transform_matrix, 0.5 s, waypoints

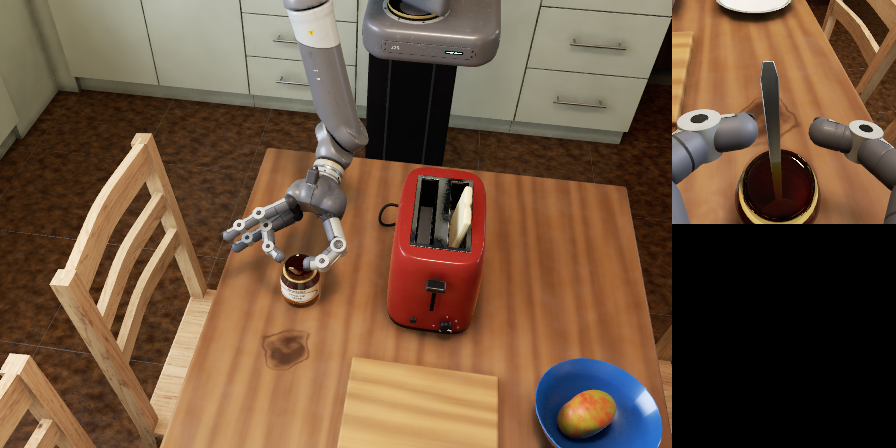R 678 -157 894, 91 -18 -37, -19 -98 0, 35, tips 0 -30 158, 30 123 158, 0 28 161, -30 123 158. Camera 1473 51 1849, -68 -11 -72, -16 99 0
matrix: 0.366 -0.194 0.910 0.678 -0.072 -0.981 -0.180 -0.157 0.928 0.000 -0.373 0.894; gripper: 0.035; thumb: 0.000 -0.030 0.158; index: 0.030 0.123 0.158; middle: 0.000 0.028 0.161; ring: -0.030 0.123 0.158

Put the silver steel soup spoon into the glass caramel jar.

matrix: 0.370 -0.194 0.909 0.668 -0.072 -0.981 -0.180 -0.155 0.926 0.001 -0.377 0.911; gripper: 0.045; thumb: 0.000 -0.036 0.158; index: 0.030 0.124 0.157; middle: 0.000 0.033 0.160; ring: -0.030 0.124 0.157
